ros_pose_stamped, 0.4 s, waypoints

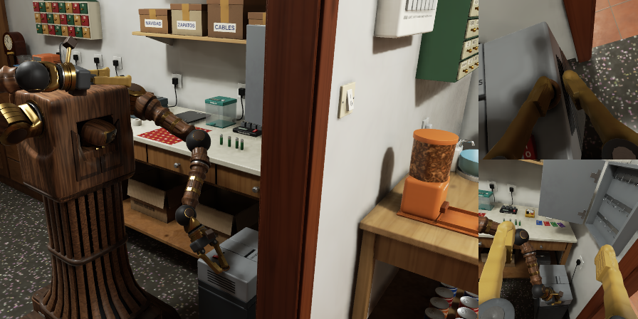R 410 -115 1193, 18 98 -10, 98 -18 -6, 100. L 580 117 546, 67 7 -74, 1 -100 -8, 14. Camera 1342 -837 1384, -55 76 -35, 81 59 1
right_pose: {position: {x: 0.4104, y: -0.1153, z: 1.1933}, orientation: {x: -0.584, y: -0.460, z: -0.500, w: 0.444}}
right_gripper: {position: 0.1000}
left_pose: {position: {x: 0.5801, y: 0.1173, z: 0.5465}, orientation: {x: -0.932, y: 0.011, z: -0.359, w: 0.040}}
left_gripper: {position: 0.0143}

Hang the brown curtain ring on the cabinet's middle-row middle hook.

right_pose: {position: {x: 0.4108, y: -0.1153, z: 1.1931}, orientation: {x: -0.584, y: -0.460, z: -0.501, w: 0.444}}
left_pose: {position: {x: 0.5801, y: 0.1057, z: 0.5383}, orientation: {x: -0.901, y: 0.093, z: -0.348, w: 0.243}}
left_gripper: {position: 0.0139}
